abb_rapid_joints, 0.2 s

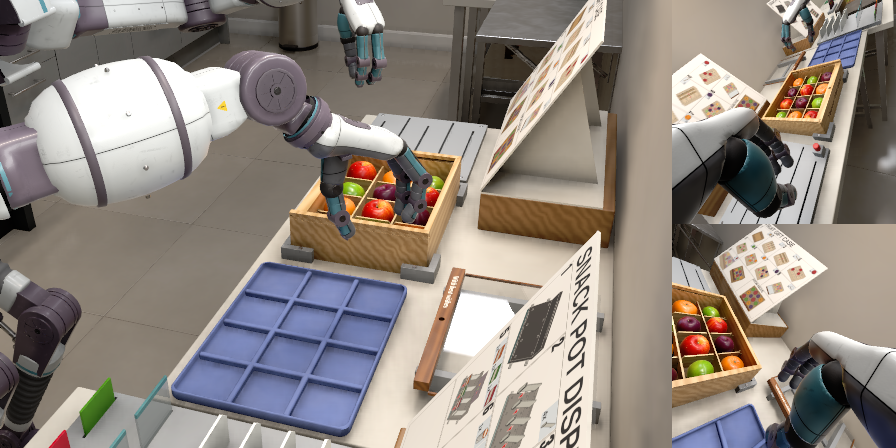R joints 130 40 -86 87 80 -52 12, 924 -97 950, 16 4 -99, 78 61 15, 63, tips 22 16 153, 34 99 155, 9 99 155. L joints 98 68 -41 97 96 -79 -21, 747 428 957, 0 0 -100, -71 71 0, 23, tips 21 -36 153, 34 -80 155, 9 -80 154. Torso joints 272. Base. Camera 1154 -966 1459, -27 82 -50, 95 31 -1
T_ROB_R: MoveAbsJ [129.9,40.1,-86.1,87.4,79.9,-51.9,11.8], vmax, fine, tool0;
T_ROB_R: g_MoveTo 62.9;
T_ROB_R: Set_thumb [21.5,15.6,153.4];
T_ROB_R: Set_index [33.7,98.9,155.0];
T_ROB_R: Set_middle [9.1,98.9,154.6];
T_ROB_L: MoveAbsJ [98.1,68.1,-40.6,96.5,95.5,-78.9,-21.3], vmax, fine, tool0;
T_ROB_L: g_MoveTo 23.3;
T_ROB_L: Set_thumb [21.4,-36.3,152.9];
T_ROB_L: Set_index [33.8,-79.8,154.7];
T_ROB_L: Set_middle [9.0,-80.2,154.5];
Set_torso [272.0];
Set_base [0.0,0.0,0.0];

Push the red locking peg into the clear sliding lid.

T_ROB_R: MoveAbsJ [129.3,40.3,-87.1,88.1,70.2,-49.9,22.4], vmax, fine, tool0;
T_ROB_R: g_MoveTo 44.6;
T_ROB_R: Set_thumb [21.5,25.0,153.4];
T_ROB_R: Set_index [33.8,87.8,155.0];
T_ROB_R: Set_middle [9.1,86.9,154.6];
T_ROB_L: MoveAbsJ [97.6,65.9,-41.3,98.4,93.0,-77.7,-18.2], vmax, fine, tool0;
T_ROB_L: g_MoveTo 23.1;
T_ROB_L: Set_thumb [21.6,-36.1,152.9];
T_ROB_L: Set_index [33.8,-79.9,154.7];
T_ROB_L: Set_middle [9.0,-80.3,154.5];
Set_base [-0.1,0.0,0.0];
